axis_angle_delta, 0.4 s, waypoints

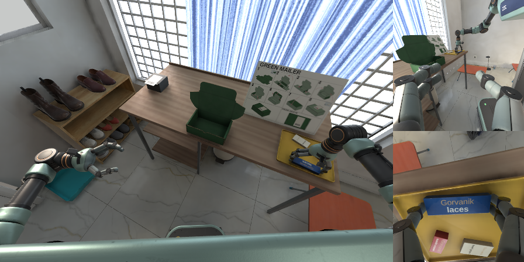R 407 -532 798, 0 0 -100, 57 82 0, 115, tips 0 -68 145, 12 64 146, -12 64 146. L 395 297 931, 2 -100 -4, -99 -1 -14, 66, tips 0 42 146, 12 -41 146, -12 -41 147. Base. Head -2 52. Camera 127 -2 1435, 61 -2 -79, -3 -100 0

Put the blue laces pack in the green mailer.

right rotation: 0.94 0.05 -0.34 0.3; gripper: 9.7; thumb: 0.0 1.1 0.3; index: 0.0 -0.8 0.2; middle: 0.0 -1.0 0.2
left position: 0.0 -0.1 0.1; gripper: 6.6; thumb: 0.0 0.0 0.0; index: 0.0 0.0 0.0; middle: 0.0 0.0 0.0
base: 0.0 0.0 0.0
head: 0.0 0.1
